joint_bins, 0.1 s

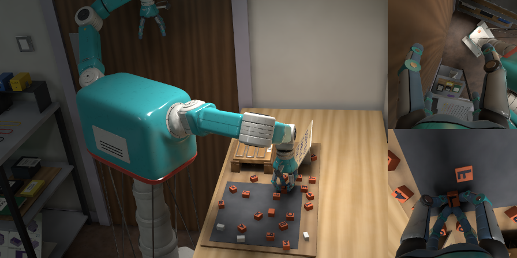R joints 93 123 -125 130 -97 62 140, 213 -521 27, -5 -4 -100, 46 88 -6, 12, tips 0 -18 123, 23 0 123, 0 8 118, -10 0 118. L joints 127 72 -88 85 -56 111 -47, 419 301 419, 0 0 -100, 0 -100 0, 126, tips 0 73 123, 73 0 123, 0 -73 123, -73 0 123. Torso joints 443. Base. Camera -961 -1281 1092, 61 62 -50, 66 -74 -11

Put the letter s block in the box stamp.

128 128 128 129 128 128 129 31 128 127 128 129 128 128 128 130 129 126 128 129 128 128 128 128 128 128 128 255 128 128 128 128 128 128 128 128 128 128 128 128 128 128 128 128
